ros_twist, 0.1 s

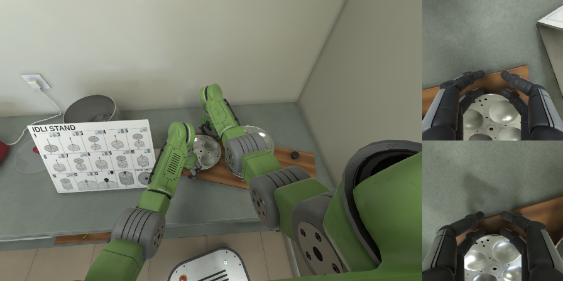R 647 -217 34, 3 -3 -100, -74 -68 0, 28, tips 18 -22 146, 18 22 146, -18 22 147, -18 -23 147. L 493 -52 31, -3 2 -100, 74 68 -1, 27, tips 18 22 147, 18 -22 147, -18 -23 147, -18 23 147. Base. Camera 104 -25 806, 54 -18 -82, -32 -95 0

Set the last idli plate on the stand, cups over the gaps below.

right_twist: {linear: {x: -0.001, y: 0.000, z: 0.008}, angular: {x: 0.00, y: 0.00, z: 0.00}}
right_gripper: {position: 0.028}
right_thumb: {thumb_x: 0.000, thumb_y: 0.000, thumb_z: 0.000}
right_index: {index_x: 0.000, index_y: 0.000, index_z: 0.000}
right_middle: {middle_x: 0.000, middle_y: 0.000, middle_z: 0.000}
right_ring: {ring_x: 0.000, ring_y: 0.000, ring_z: 0.000}
left_twist: {linear: {x: 0.000, y: 0.000, z: 0.004}, angular: {x: 0.00, y: 0.00, z: 0.00}}
left_gripper: {position: 0.028}
left_thumb: {thumb_x: 0.000, thumb_y: 0.000, thumb_z: 0.000}
left_index: {index_x: 0.000, index_y: 0.000, index_z: 0.000}
left_middle: {middle_x: 0.000, middle_y: 0.000, middle_z: 0.000}
left_ring: {ring_x: 0.000, ring_y: 0.000, ring_z: 0.000}
cmd_vel: {linear: {x: 0.000, y: 0.000}, angular: {z: 0.00}}
